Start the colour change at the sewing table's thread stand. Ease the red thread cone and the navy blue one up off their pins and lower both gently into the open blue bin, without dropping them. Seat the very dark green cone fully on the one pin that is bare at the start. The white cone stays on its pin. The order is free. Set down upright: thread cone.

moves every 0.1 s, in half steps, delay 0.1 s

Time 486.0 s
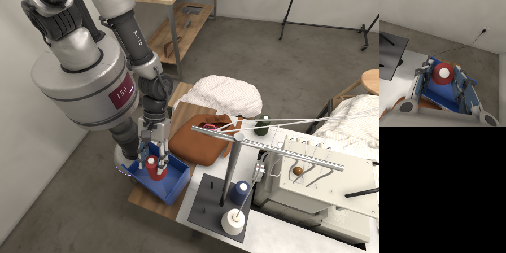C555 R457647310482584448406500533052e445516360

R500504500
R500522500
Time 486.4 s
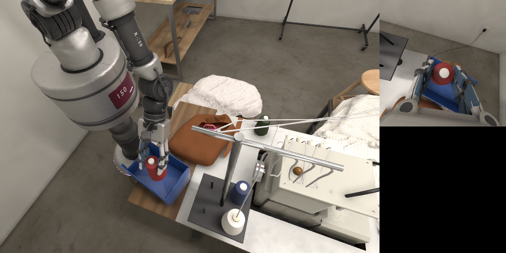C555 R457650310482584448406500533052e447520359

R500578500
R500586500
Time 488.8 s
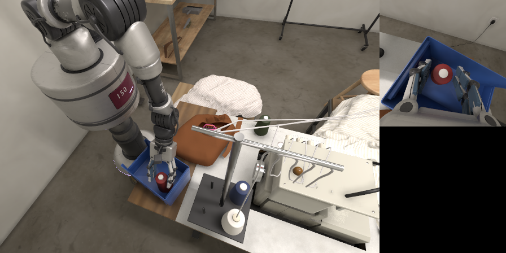C555 R457678310482584448405500532065e456544352

R523420497504484501500
R544418495506474500500
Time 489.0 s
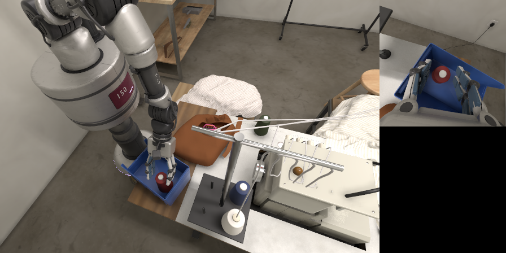C555 R459670310485585449404499527065e454535354

R568424496504466499500
R583432495503464497500
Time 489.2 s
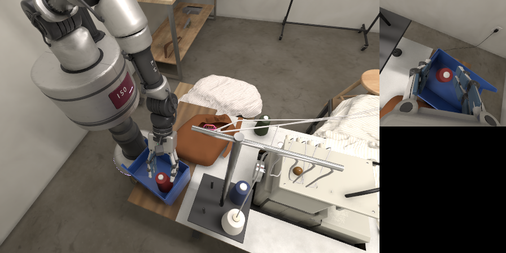C555 R466661309492586449401500516065e452528356

R593440493500462497500
R596444493499464496500
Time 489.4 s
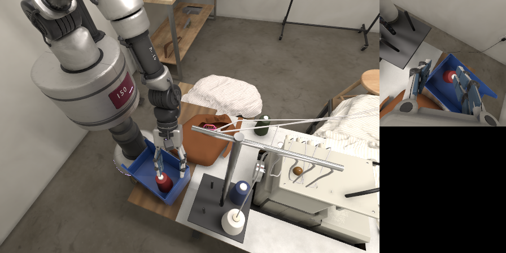C555 R475655309499586448400500502065e451524359

R600448491497462494500
R602454490496462496500
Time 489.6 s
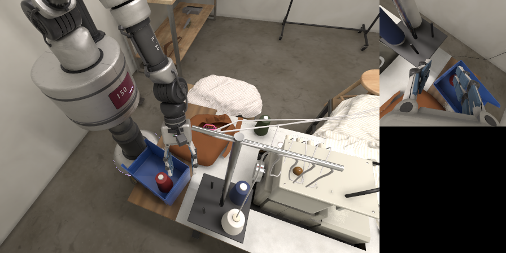C555 R486649308508585448401502488065e450521361

R603460489494462497500
R600466486494464497500
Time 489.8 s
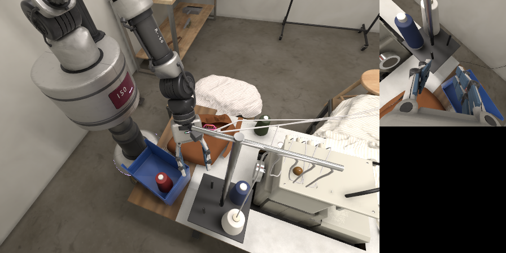C555 R497645307516584448403502474065e451521363

R599474479493464496500
R596484470491462497500
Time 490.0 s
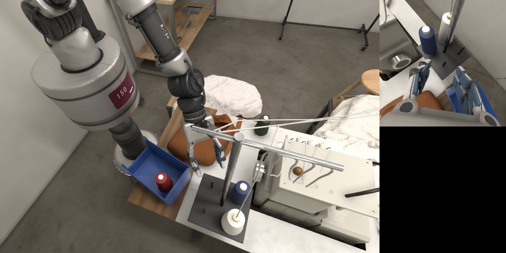C555 R507642305523583449408503462065e452522363

R584498462490466499500
R566514455492472500500
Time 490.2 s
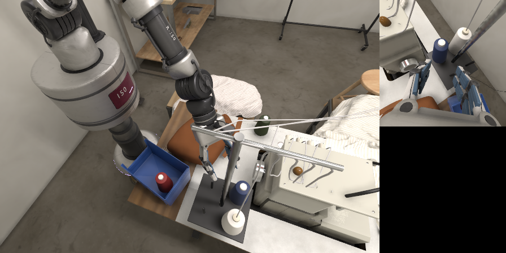C555 R516641301530581449413501450065e453526361

R545528451494482500500
R530536451
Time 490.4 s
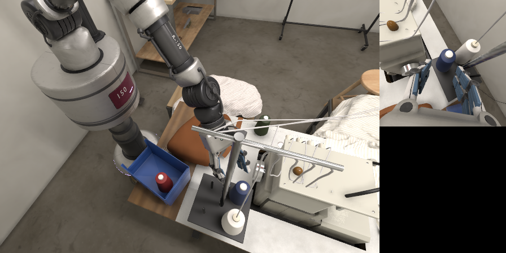C555 R522644296533580450417500444065e455531358

R519534457
R512526470
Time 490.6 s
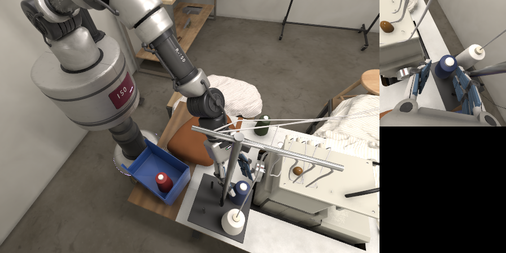C555 R524648292534580450418500443065e456537356

R507518479
R505514483500500500500
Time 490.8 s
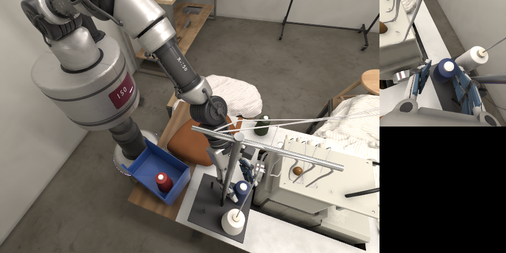C555 R525650289534580450417500444065e456540354

R503510489
hold
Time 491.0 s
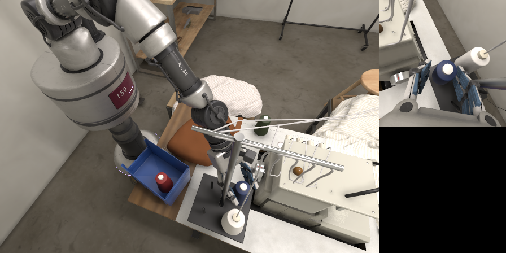C555 R525651288534580450417500444065e456541354

R500500500
hold
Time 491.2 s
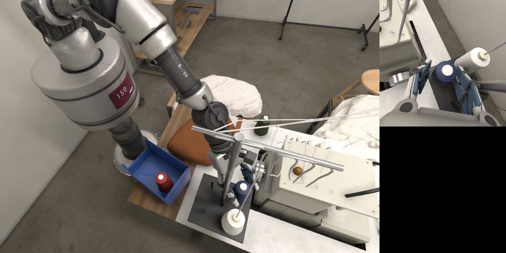C555 R525651288534580450417500443065e456541354

hold
R499500499500500500460
R496500496500500500460
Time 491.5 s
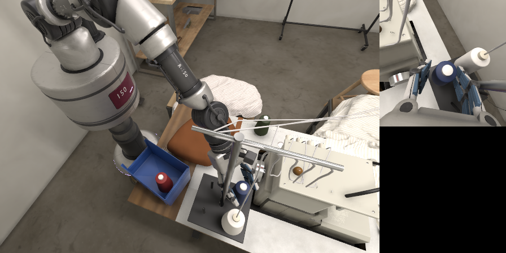C555 R525651288534580450418500443065e456541354

R496500496500500500460
R499498499500500500460
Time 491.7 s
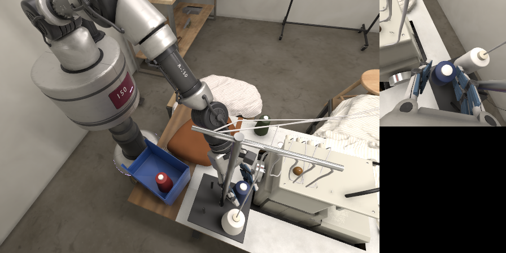C555 R525651288534580450417500443054e456541353

R499480501500500500460
R500458500500500500490
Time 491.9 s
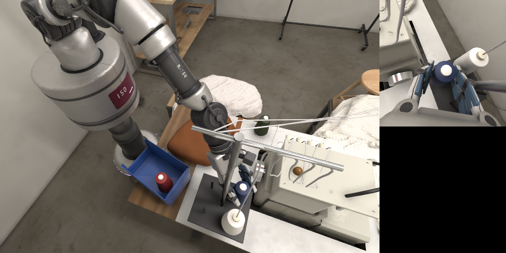C555 R525651288534580450417500443051e456540354

R500440500500500500490
R499438501500500500490
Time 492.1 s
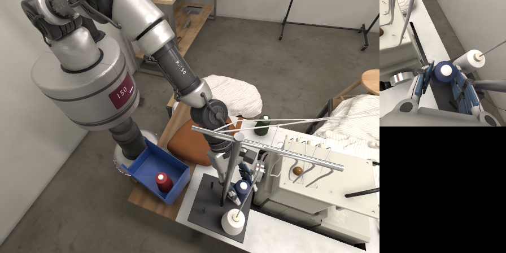C555 R525645287534580450418500443051e455536354

R499442501
R499450504501502499500
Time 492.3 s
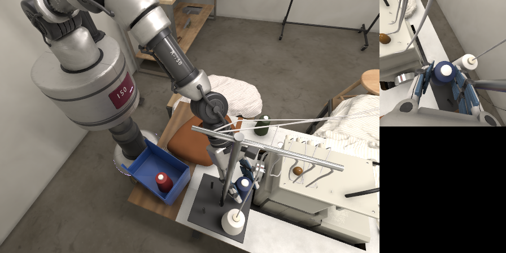C555 R524640288534580450418500443051e454533355

R489468517504508499500
R476490536508516500500
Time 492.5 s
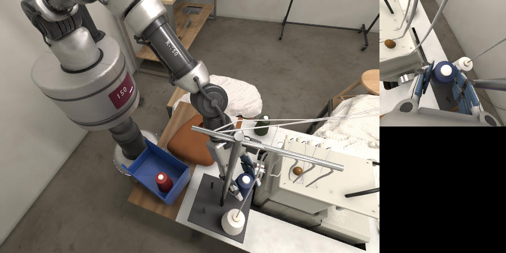C555 R524634288534580450417501444051e452528357

R460508553510524501500
R447516566511532503500
